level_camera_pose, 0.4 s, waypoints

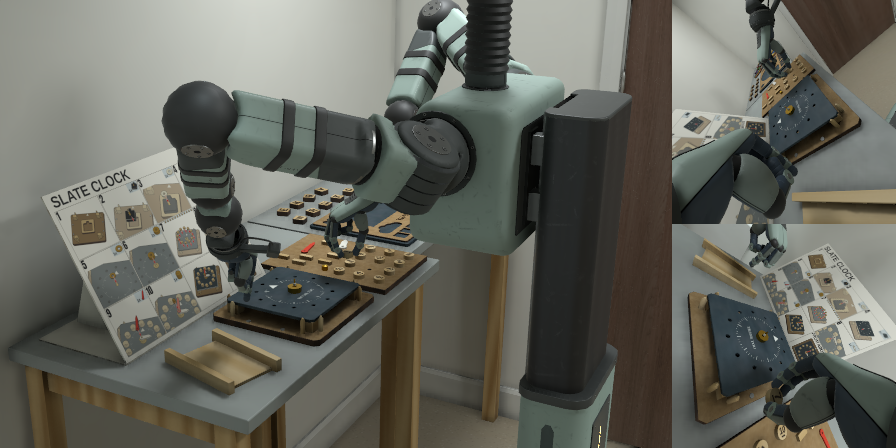R 23 652 1667, 1 100 0, -100 1 -3, 16, tips 13 25 104, 20 52 105, 6 54 105, -8 35 49. L -148 645 1442, -1 100 0, -15 0 -99, 0, tips 18 -37 67, 14 -41 105, 5 -36 62, -8 -34 55. Base. Camera 741, 0 34 94, 100 0 0
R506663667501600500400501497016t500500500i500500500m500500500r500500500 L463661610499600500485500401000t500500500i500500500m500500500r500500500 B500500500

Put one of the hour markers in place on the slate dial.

R495663644501600500400501496001t500506498i499497499m500497499 Li500500501
